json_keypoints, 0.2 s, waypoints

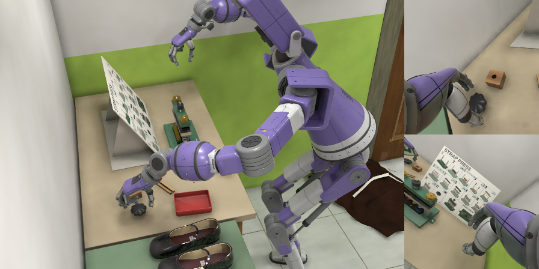R 482 -299 221, 0 0 -100, 94 34 0, 43, tips 15 18 124, 24 76 125, 6 76 126, -10 41 66. L 606 360 44, 0 0 -100, -100 3 0, 69, tips 15 -5 125, 24 -89 126, 7 -89 126, -10 -40 66. Base. Camera 335 1490 1155, 4 -80 -59, -100 -2 -3
{"right": {"points": [481.3, -299.5, 341.2, 452.0, -310.2, 221.1, 511.4, -288.6, 221.3], "thumb": [14.7, 17.8, 124.2], "index": [23.9, 75.7, 125.4], "middle": [6.1, 76.2, 125.7], "ring": [-9.9, 40.5, 66.0]}, "left": {"points": [606.2, 359.9, 164.5, 561.3, 361.2, 44.6, 650.2, 358.1, 44.3], "thumb": [14.8, -4.8, 124.5], "index": [23.8, -88.8, 125.6], "middle": [6.5, -88.8, 125.7], "ring": [-10.0, -40.4, 66.0]}, "base": [0.0, 0.0, 0.000]}

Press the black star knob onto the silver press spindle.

{"right": {"points": [480.8, -299.4, 341.9, 451.5, -310.2, 221.8, 511.1, -288.5, 222.0], "thumb": [14.9, 17.7, 124.2], "index": [23.9, 75.6, 125.4], "middle": [6.0, 76.1, 125.8], "ring": [-9.9, 40.5, 66.1]}, "left": {"points": [606.8, 359.8, 149.5, 565.8, 360.6, 29.5, 647.5, 357.6, 29.4], "thumb": [14.8, -9.8, 124.5], "index": [23.7, -84.7, 125.6], "middle": [6.5, -83.8, 125.8], "ring": [-10.0, -40.4, 65.4]}}
